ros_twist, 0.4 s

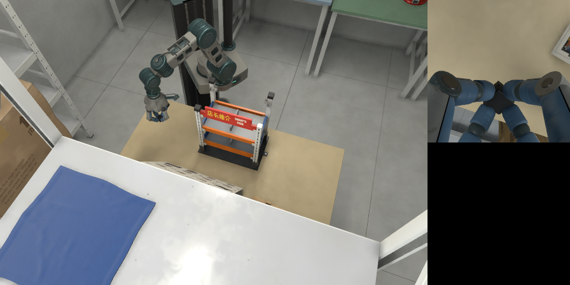R 312 -371 216, 0 -3 -100, 43 -90 3, 20, tips 0 -19 156, 19 0 157, 0 19 157, -19 0 157. Base. Camera 1307 -451 1481, -50 18 -85, 39 92 -4

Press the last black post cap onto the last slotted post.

twist: {linear: {x: 0.011, y: 0.137, z: 0.095}, angular: {x: 0.04, y: 0.00, z: 0.07}}
gripper: {position: 0.005}
thumb: {thumb_x: 0.000, thumb_y: 0.000, thumb_z: 0.000}
index: {index_x: 0.000, index_y: 0.000, index_z: 0.000}
middle: {middle_x: 0.000, middle_y: 0.000, middle_z: 0.000}
ring: {ring_x: 0.000, ring_y: 0.000, ring_z: 0.000}
cmd_vel: {linear: {x: 0.000, y: 0.000}, angular: {z: 0.000}}
